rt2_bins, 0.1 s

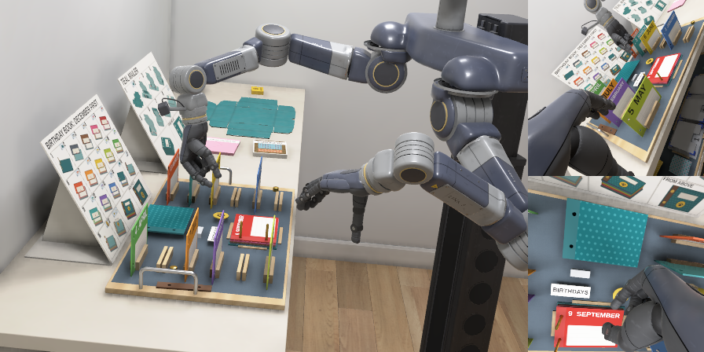R 535 -90 136, -56 54 -63, 42 -47 -78, 10, tips 15 29 125, 15 65 126, 6 43 73, -10 41 64, -21 39 58. L 374 328 206, 14 -22 -97, -54 80 -26, 96, tips 15 12 123, 21 -106 124, 4 -106 125, -13 -107 122, -28 -104 102. Base. Camera 835 1600 763, -23 -91 -34, -97 22 7

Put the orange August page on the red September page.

0 133 119 135 127 114 133 230 128 128 128 128 128 128 128 128 128 128 128 128 128 128 129 128 128 128 128 128 128 0 128 128 128 128 128 128 128 128 128 128 128 128 128 128 128 128 128 128
